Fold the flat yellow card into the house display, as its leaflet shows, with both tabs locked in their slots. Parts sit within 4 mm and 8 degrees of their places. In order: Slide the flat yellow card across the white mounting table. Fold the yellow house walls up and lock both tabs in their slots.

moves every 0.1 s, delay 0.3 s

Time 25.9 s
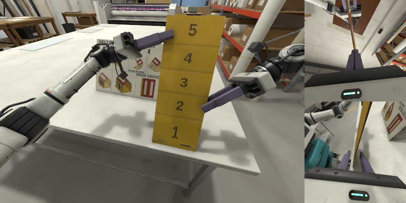C541 R539569320419557488521547586017e628531261 L517520354595470495520552583002e417560294 E500541

R500500500500500500484
R500500500
R500501502
R502504509503500499500 L501500501504500499500
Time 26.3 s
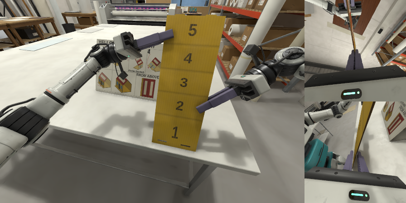C541 R538570320419557489521547586002e628531261 L517519354595470495520552583002e417560294 E500541

R504509517507500498500 L501502502509500498500
R506516524511500497500 L501506501514500497500
R507521527514500497500 L501511498517500496500
R507525525515501496500e499502502 L499516493517500496500
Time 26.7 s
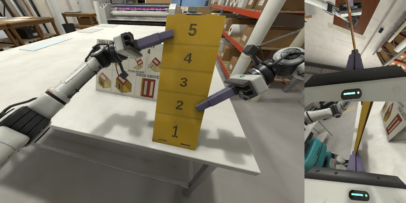C541 R539572324419558491521542588002e628532262 L517520355595469493521546587002e419560295 E500541

R505528520515501496500 L498520488517500496500
R504530515515501496500 L496523482518500496500
R503531510514501497500 L496526478518501495500
R502530506513501497500 L495527474518501495500
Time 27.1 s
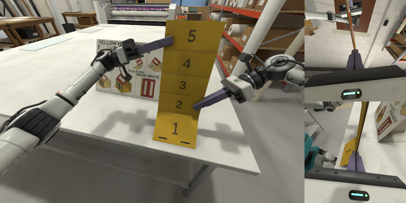C541 R542581333422562501522526594002e627533264 L516525353593467486522524595002e423562295 E500541

R501527503511500497500 L493526471518500495500
R500519501507500498500 L493520471518500495500
R500510500504500499500 L493512472518501496500
L494508473518501496500
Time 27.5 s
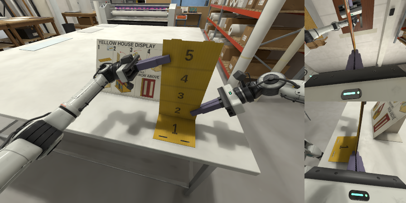C541 R543595337425564516523503597002e628538261 L514537341591466476523492597002e421573290 E500541

R500503500 L494509475517501496500
L494511477517501496500
L494512477518501496500
L495514477518501496500
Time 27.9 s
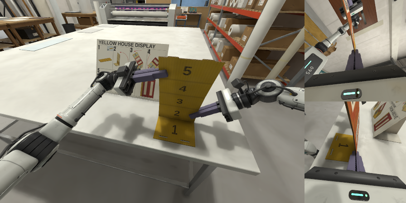C541 R543597337426564518523499597002e629539261 L511542329589468467521464591002e418579286 E500541

L495515479517501496500
L495517480517501496500
L495519480518501496500
L495520482518501496500
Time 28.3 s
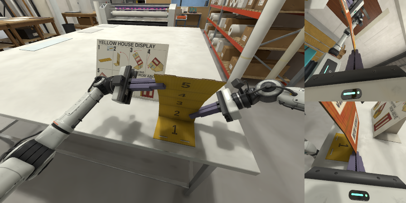C541 R543597337426564518523499597002e629539261 L509547319587473459518440578002e415583282 E500541

L496520484517501496500
L497520487517501496500
L497519489518500496500
L498518492518500496500
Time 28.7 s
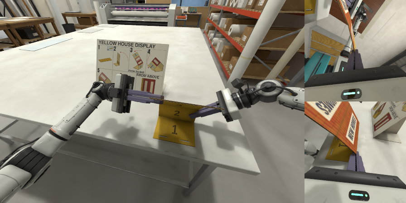C541 R543597337426564518523499597002e629538261 L507554310585480452514420558002e414586279 E500541

L499517494518500496500
L500516496518500496500
L500516497518500496500
L500517499518500496500
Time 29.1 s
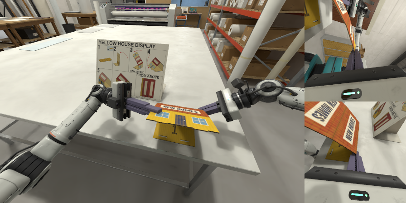C541 R543597337426564518523499597002e629539261 L505562305584488447508406534002e413588277 E500541

L501518500518499496500e505504498
L502518501518499496500
L502517503518499496500
L502517504518499496500
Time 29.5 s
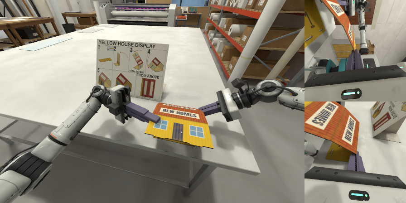C541 R543597337426564519524499597002e629539261 L505569303583497444502400507002e414589277 E500541

L503517505518499496500
L503517506518499496500
L503517506518499496500
L503516507518499496500
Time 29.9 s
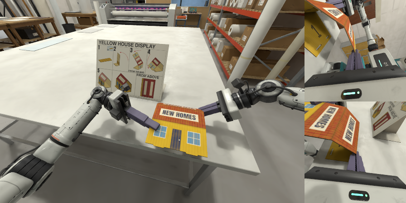C541 R543598337426564519524499597002e629539261 L505576304583507445495402480002e415590276 E500541

L503515508518499496500
L503515509518499496500
L503514510518499496500
L503513511518499496500
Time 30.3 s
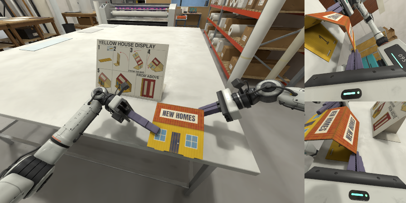C541 R543598337426564519524499597002e629539261 L505583306584516448489412454002e416590276 E500541

R499503498 L503512511518499496500
L503510510518499495500
L502507508518499495500
L502503506518499496500
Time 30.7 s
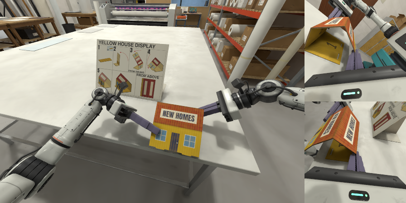C541 R543598337426564519524499597002e629539260 L506589310585524454484428432002e416591275 E500541

L501501504518499495500
L501501503519500495500
L500500504519500495500
L501500504519500495500
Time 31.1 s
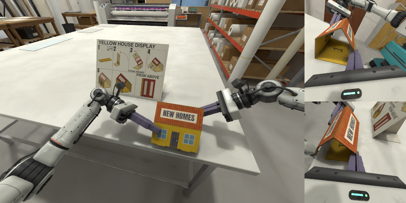C541 R543598337425564518523499597002e629539260 L507591312588530462480450416002e415592274 E500541

L501500503518500495500
L501500503518500495500
L500501503518500495500e500507492
L500501502516500496500
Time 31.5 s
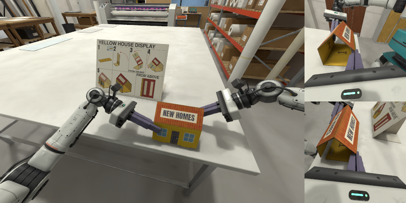C541 R543598337425564518523499597002e629539260 L508592314590533471478477405002e413593271 E500541

L500501502512500497500
L500503502507500498500
L501505503
L501504504
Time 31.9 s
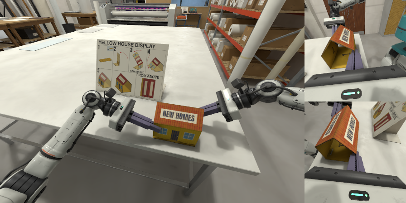C541 R543597337425564518523499597002e629539261 L508592315591534479477500403002e412595268 E500541

L501502505
L502501506500500500500
L502502506
L502501506
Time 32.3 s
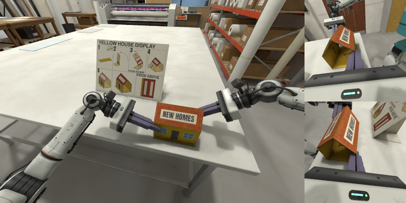C541 R543598337426564518523499597002e629539261 L508593316592534479477502403002e413596268 E500541

L502501506
L502502504
L501503502
hold
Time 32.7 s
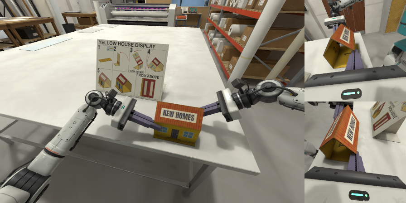C541 R543597337426564519524499597002e629539261 L508593318591534478476502403002e414595270 E500541

hold
R500500501500500500500 L500500501500500500500
hold
hold
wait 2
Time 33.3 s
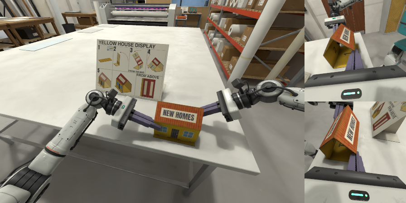C541 R543597338426564520524498597002e629538260 L508594318591534478476502403002e414595270 E500541

R500501499500500500521 L500500500500500500521
hold
hold
hold
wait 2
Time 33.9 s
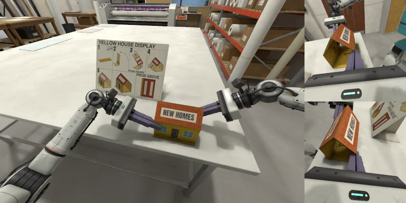C541 R543597338426564520524498597003e629538260 L508594318591534478476502403002e414594270 E500541

hold
hold
R502499499499500500500 L498500500
R508497496498499500500 L491500502500499500500
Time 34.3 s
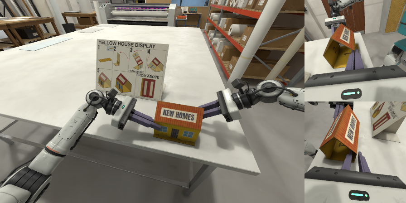C541 R543598337426564520524498597023e629539260 L508593318591534478476502403022e414595270 E500541

R515494494499499500540 L483499505500499500540
R522490493500500500540 L475496506500500500540
R525486491500500500540 L471492507501500500540
R517482485500500500540 L472486507500500500527
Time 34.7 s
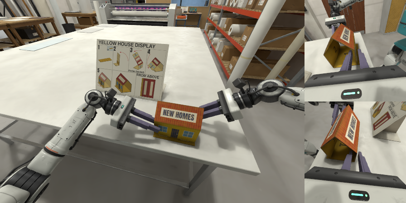C541 R546597336426565518523500597023e630538258 L506593319592534479477502403033e412594269 E500541

R507479479500500500539 L476482506
R499478475 L480480505500500500500
R496479476 L484480504
R495484480 L488484502
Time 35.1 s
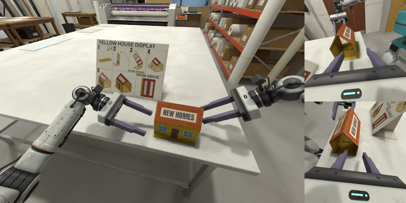C541 R554590331426564518524500597063e634537248 L494589322592534479477502403090e406590270 E500541

R496489486 L491488502
R498494493
hold
L500500500
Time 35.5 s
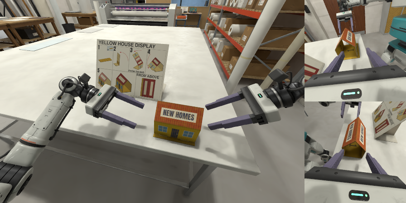C541 R553582322426565519524499597090e636536242 L488582323592534479477502403090e404587272 E500541

hold
hold
hold
hold
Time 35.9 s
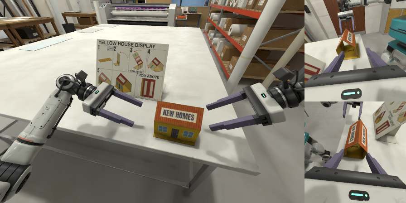C541 R552581320426565518524500597090e636536241 L486580324592534479477502403090e403586272 E500541

hold
hold
hold
hold
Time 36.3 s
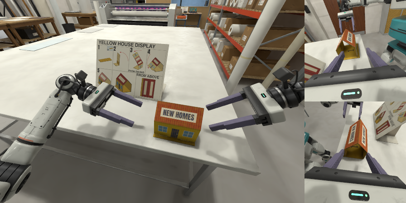C541 R552581320426565518524500597090e636536241 L486580324592534479477502403090e403586272 E500541

hold
hold
hold
hold
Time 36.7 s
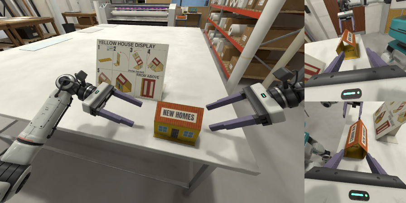C541 R552581320426565518524500597090e636536241 L486580324592534479477502403090e403586272 E500541

done
